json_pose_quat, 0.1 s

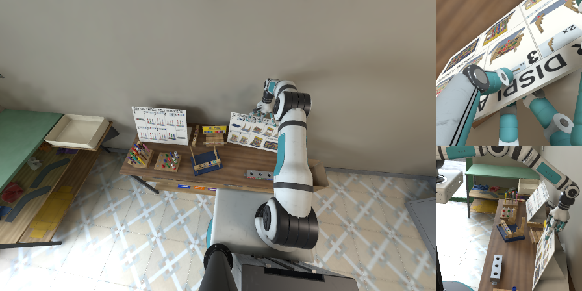R 722 -28 286, -18 2 -98, 97 -15 -18, 0, tips 0 -7 146, 89 -29 145, 5 6 147, -6 6 146, -99 -32 141. Base. Camera 12 194 1084, 51 5 -86, 10 -99 0
{"arm": {"position": [0.722, -0.028, 0.286], "rotation": [0.068, -0.755, -0.650, 0.060], "gripper": 0.000, "thumb": [0.000, -0.007, 0.146], "index": [0.089, -0.029, 0.145], "middle": [0.005, 0.006, 0.147], "ring": [-0.006, 0.006, 0.146], "little": [-0.099, -0.032, 0.141]}, "base": [0.000, 0.000, 0.000]}

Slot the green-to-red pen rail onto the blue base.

{"arm": {"position": [0.717, -0.027, 0.299], "rotation": [0.073, -0.754, -0.649, 0.068], "gripper": 0.011, "thumb": [0.000, 0.013, 0.132], "middle": [-0.009, -0.010, 0.132], "ring": [0.008, -0.010, 0.132], "little": [-0.099, -0.033, 0.140]}}
